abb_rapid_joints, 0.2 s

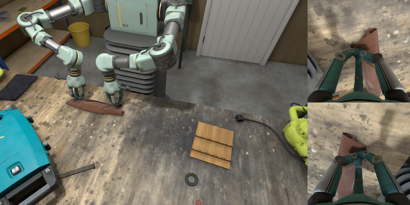R joints 86 41 -108 118 -141 93 69, 455 -208 24, 16 -10 -98, -95 26 -18, 0, tips 0 -5 147, 8 2 148, -6 3 148. L joints 88 9 -109 105 -134 96 92, 440 11 24, 15 13 -98, 91 36 18, 0, tips 0 5 147, 8 -2 147, -6 -3 148. Torso joints 309. Base. Camera 1035 388 787, -64 -18 -74, -28 96 1
T_ROB_R: MoveAbsJ [85.8,41.4,-107.6,117.7,-141.1,93.0,69.4], vmax, fine, tool0;
T_ROB_R: g_MoveTo 0.0;
T_ROB_R: Set_thumb [0.0,-5.0,147.1];
T_ROB_R: Set_index [7.5,2.2,147.8];
T_ROB_R: Set_middle [-6.2,3.0,147.7];
T_ROB_L: MoveAbsJ [87.8,8.9,-109.3,104.7,-134.3,96.1,92.3], vmax, fine, tool0;
T_ROB_L: g_MoveTo 0.0;
T_ROB_L: Set_thumb [0.0,4.8,147.2];
T_ROB_L: Set_index [8.1,-1.5,147.5];
T_ROB_L: Set_middle [-5.7,-3.4,147.8];
Set_torso [309.3];
Set_base [0.0,0.0,0.0];

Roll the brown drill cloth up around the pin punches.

T_ROB_R: MoveAbsJ [85.6,41.5,-107.5,117.5,-141.1,92.9,69.5], vmax, fine, tool0;
T_ROB_R: g_MoveTo 35.9;
T_ROB_R: Set_thumb [0.0,19.8,130.1];
T_ROB_R: Set_index [-25.1,-14.3,121.0];
T_ROB_R: Set_middle [25.3,-14.9,120.9];
T_ROB_L: MoveAbsJ [87.7,8.8,-109.3,104.5,-134.4,96.2,92.6], vmax, fine, tool0;
T_ROB_L: g_MoveTo 35.5;
T_ROB_L: Set_thumb [0.0,-20.2,129.8];
T_ROB_L: Set_index [-24.2,13.7,120.9];
T_ROB_L: Set_middle [25.7,14.8,120.1];
